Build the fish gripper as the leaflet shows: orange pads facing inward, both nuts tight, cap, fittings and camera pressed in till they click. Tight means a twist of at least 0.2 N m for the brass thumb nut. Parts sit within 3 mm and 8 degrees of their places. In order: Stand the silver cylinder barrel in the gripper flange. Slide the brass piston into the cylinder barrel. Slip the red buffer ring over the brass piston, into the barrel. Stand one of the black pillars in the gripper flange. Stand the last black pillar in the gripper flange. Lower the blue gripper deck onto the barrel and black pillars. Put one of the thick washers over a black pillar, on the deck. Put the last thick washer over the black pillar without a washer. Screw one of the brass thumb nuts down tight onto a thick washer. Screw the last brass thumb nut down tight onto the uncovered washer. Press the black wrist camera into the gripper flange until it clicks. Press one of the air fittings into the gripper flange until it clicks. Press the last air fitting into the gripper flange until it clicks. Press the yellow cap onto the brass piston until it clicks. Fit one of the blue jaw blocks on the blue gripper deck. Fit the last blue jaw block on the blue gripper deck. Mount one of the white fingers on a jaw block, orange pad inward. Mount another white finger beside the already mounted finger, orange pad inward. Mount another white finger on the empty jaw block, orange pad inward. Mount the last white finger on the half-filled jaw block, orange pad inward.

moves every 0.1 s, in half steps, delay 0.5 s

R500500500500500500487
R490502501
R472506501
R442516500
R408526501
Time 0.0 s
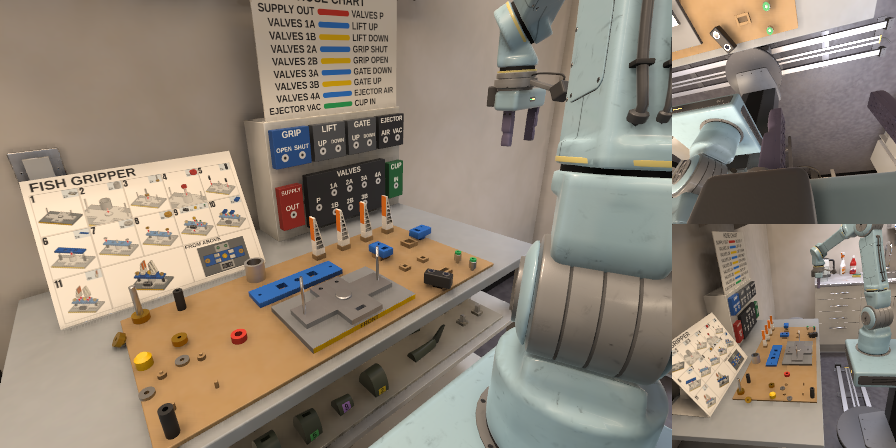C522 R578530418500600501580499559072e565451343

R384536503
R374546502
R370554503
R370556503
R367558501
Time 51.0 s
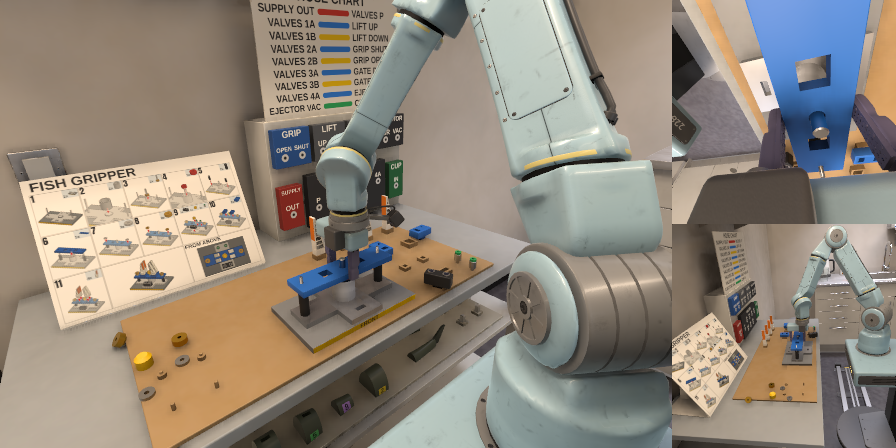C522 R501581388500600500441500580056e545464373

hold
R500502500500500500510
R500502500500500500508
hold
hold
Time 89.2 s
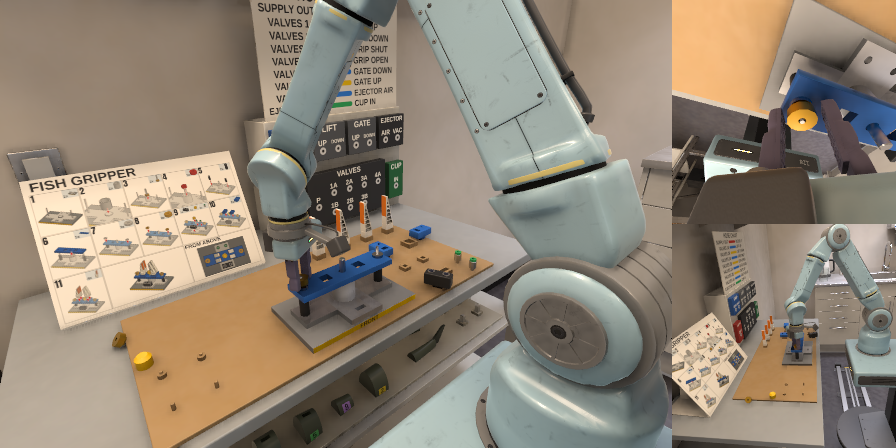C522 R478578377500600500524500597033e522462358

R509502513498390500500
R507500513498394500500e532516541
R501500514500394502500e530518541
R499500514500394502500
R495500515500392500500
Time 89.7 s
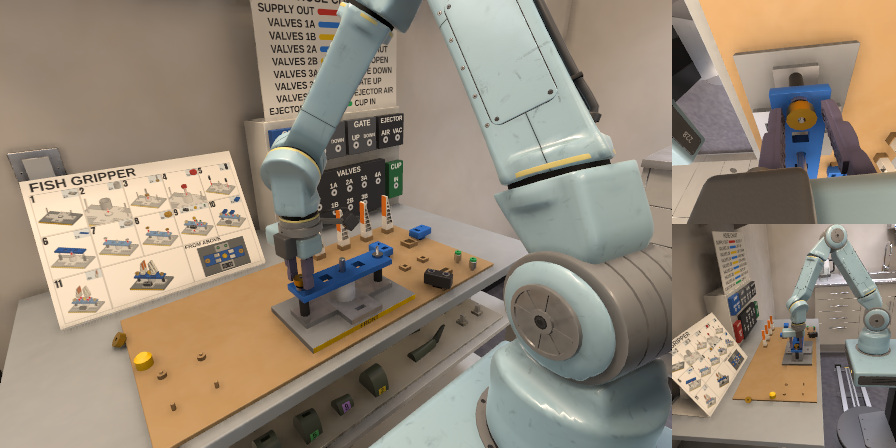C522 R482578379500600500417500556033e531463367

R493502513498392500500e534538557
R491502509498400500500e539550569
R491500507500412500500e525540552
R490500501500434500500
R494500497500468500500
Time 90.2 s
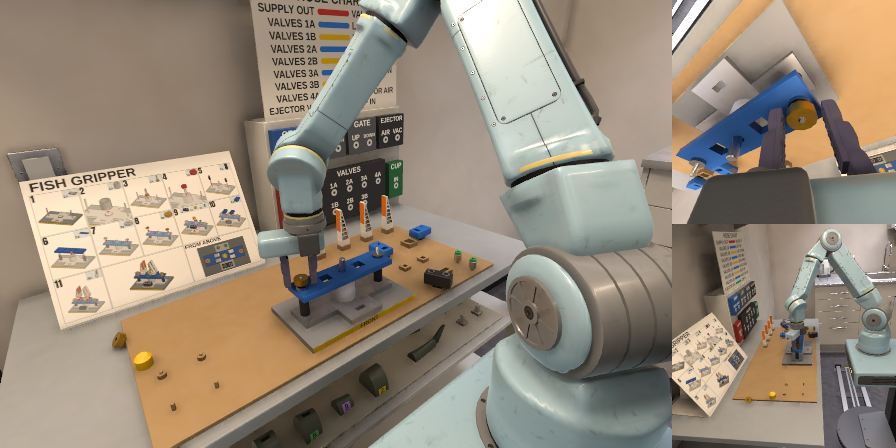C522 R482578382500600501409500459033e539468378

hold
hold
R500500498498502500488
R500500498498506500500
R502500498500532500500
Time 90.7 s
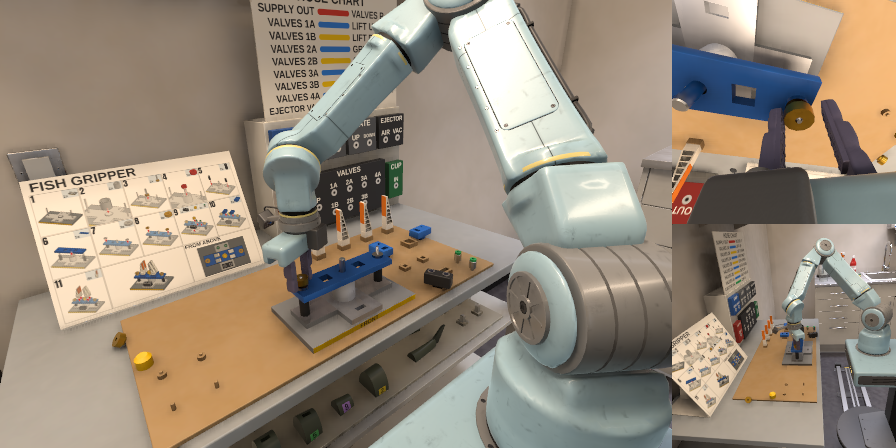C522 R480578384500600500455500411033e544476389

R506500495500564500500
R507500491500588498493e470458445
R505500491500602498500e459452432
R503500490502606500500
R503500488502608500500
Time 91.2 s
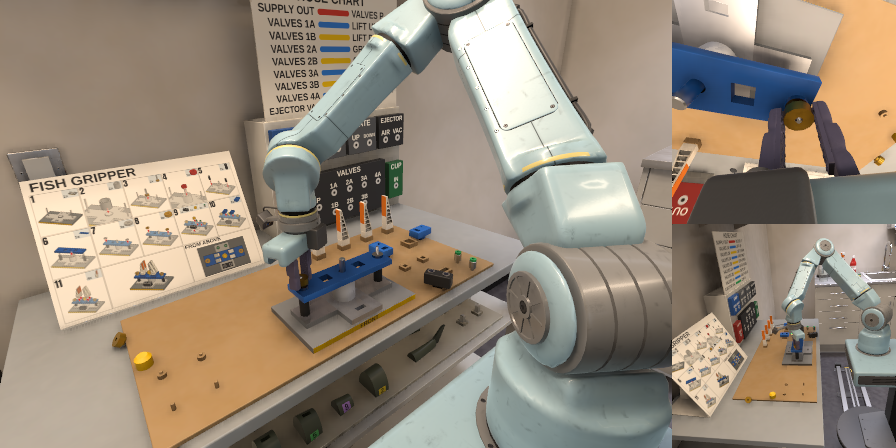C522 R480578383500600500447500415025e544476388

R499498488502608498500
R497498488500610498500
R495500488500610500500
R491500491502612498500
R489500491502614498500
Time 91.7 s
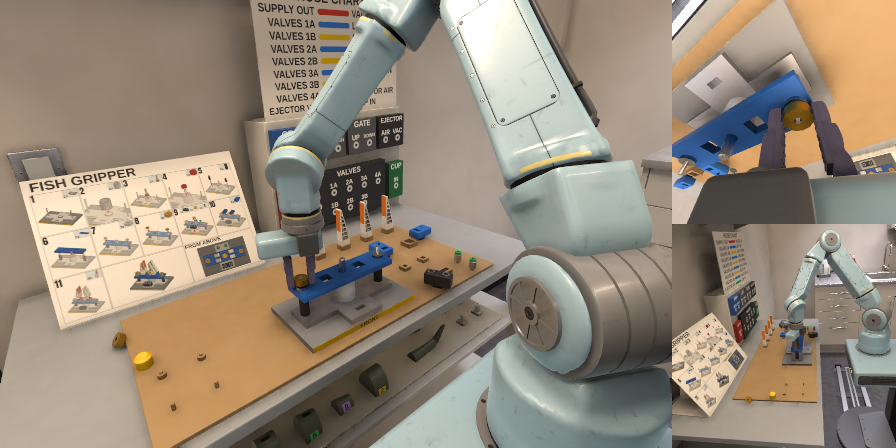C522 R482578381499600500400499493025e536467375

R487500493500616500500
R488500497500616500500
R488500499500618498500
R488500503500616498500
R488500505500616498500
